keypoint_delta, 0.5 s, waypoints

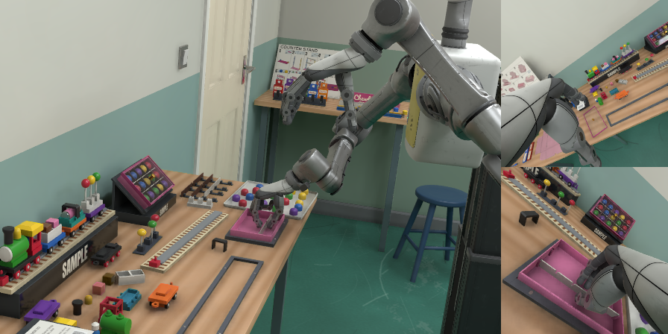R 108 777 2049, -7 100 2, -98 -7 20, 14, tips 16 35 134, 25 65 135, 7 65 135, -11 43 68. L 159 296 1354, 0 100 0, 99 0 -14, 104, tips 9 10 133, 25 -112 135, 6 -113 135, -11 -113 131. Base. Camera 802, 2 28 96, 100 -8 0

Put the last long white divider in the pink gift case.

R486444528505500500496500502t500499501i500503500m500503500r500500503 L500500500500500500500500500 B500500500
